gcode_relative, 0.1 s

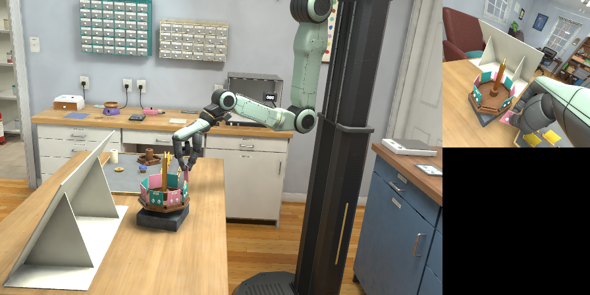R 515 156 145, 4 22 -97, 100 7 5, 0, tips 19 48 148, 22 64 150, 8 54 76, -14 51 68. Base. Camera 639 1330 601, -19 -93 -31, -98 18 6

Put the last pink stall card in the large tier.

G91 G1 X4.8 Y16.9 Z3.4 A0.5 B-0.5 C2.0 S0.0
